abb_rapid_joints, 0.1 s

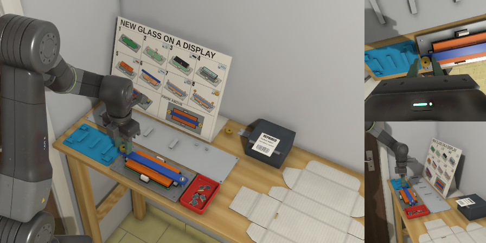R joints 19 32 101 0 47 -159, 428 -199 53, 0 0 -100, -64 -77 0, 32. Torso joints 441. Camera -493 -339 1051, 72 -3 -69, -2 -100 2
MoveAbsJ [19.4,31.7,101.4,-0.1,46.9,-159.3], vmax, fine, tool0;
g_MoveTo 32.3;
Set_torso [440.8];

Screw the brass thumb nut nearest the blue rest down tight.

MoveAbsJ [19.4,31.8,101.4,-0.1,46.9,-163.8], vmax, fine, tool0;
g_MoveTo 14.3;
